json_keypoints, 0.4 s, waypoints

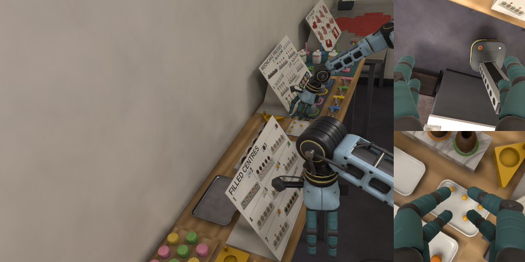R 449 -473 936, 49 13 -86, 24 -97 0, 20, tips 19 -18 131, 19 18 131, -19 18 131, -19 -18 131. L 393 379 1225, 0 0 -100, 0 -100 0, 112, tips 19 66 131, 19 -66 131, -19 -66 131, -19 66 131. Base. Camera 427 865 1823, 30 -77 -56, -95 -23 -19
{"right": {"points": [389.9, -488.1, 1038.8, 444.3, -453.6, 935.6, 454.1, -492.4, 935.5], "thumb": [18.6, -18.3, 131.5], "index": [18.6, 18.0, 131.3], "middle": [-18.6, 18.1, 131.2], "ring": [-18.6, -17.9, 130.6]}, "left": {"points": [393.7, 379.6, 1345.1, 393.5, 313.6, 1225.2, 393.5, 445.3, 1225.0], "thumb": [18.6, 66.1, 131.0], "index": [18.6, -66.1, 131.0], "middle": [-18.6, -66.1, 131.0], "ring": [-18.6, 66.1, 131.0]}, "base": [0.0, 0.0, 0.000]}

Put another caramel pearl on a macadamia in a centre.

{"right": {"points": [377.8, -502.1, 1013.2, 432.2, -469.7, 909.3, 441.0, -508.6, 909.5], "index": [18.6, 18.1, 131.3], "middle": [-18.6, 18.0, 131.2], "ring": [-18.6, -17.8, 130.6]}, "left": {"points": [394.3, 379.6, 1344.9, 394.1, 313.6, 1224.9, 394.0, 445.3, 1224.8]}, "base": [0.1, 0.0, 0.000]}
